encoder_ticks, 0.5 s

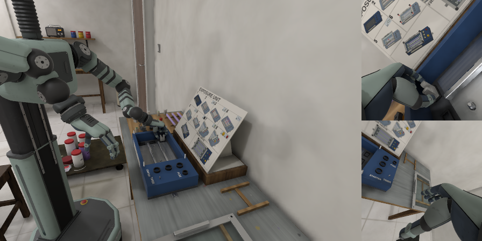R joints 139 55 37 134 51 24 -23, 442 -250 1058, 0 0 -100, 100 1 0, 81, tips 13 -8 104, 18 87 105, 3 87 105, -11 87 102. L joints 33 43 101 102 -42 78 -116, 496 237 848, 20 11 -97, -84 -50 -23, 20, tips 12 -17 105, 12 -61 105, 6 -37 55, -8 -36 48. Torso joints 837. Base. Camera 741 -670 1376, -14 90 -42, 98 17 4
3624,2679,2467,3576,2629,2317,1787,81,13,-8,104,18,87,105,3,87,105,-11,87,102,2422,2535,3199,3211,1571,2931,733,20,12,-17,105,12,-61,105,6,-37,55,-8,-36,48,837,0,0,2048

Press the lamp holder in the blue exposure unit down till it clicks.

3624,2680,2467,3576,2629,2317,1787,81,13,-8,104,18,87,105,3,88,105,-11,87,102,2303,2506,3448,3257,1709,2964,672,19,12,-17,105,12,-61,105,6,-37,61,-8,-34,53,837,0,0,2048
